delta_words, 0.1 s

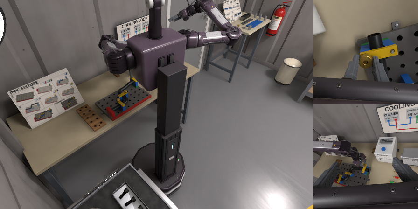R 120 559 1463, -85 50 16, 36 33 87, 110. L -217 1008 1387, 0 100 0, 40 0 -92, 26. Base. Camera 1126, 0 70 71, 100 0 0

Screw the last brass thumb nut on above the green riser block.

R right 0 tipaway 0 L right 1 down 2 away 1 cw 16 open 10 B500500500
